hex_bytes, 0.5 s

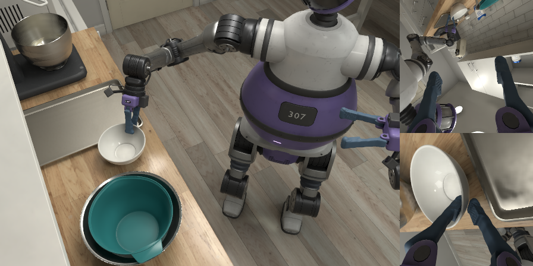R -228 917 728, -15 84 -52, 24 54 81, 7. L 348 660 528, -96 12 24, -26 -20 -94, 100. Camera 970, 0 79 61, 100 0 0

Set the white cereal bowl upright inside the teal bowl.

7D86BB6AA7E37F17E8FFF800800800800800800000
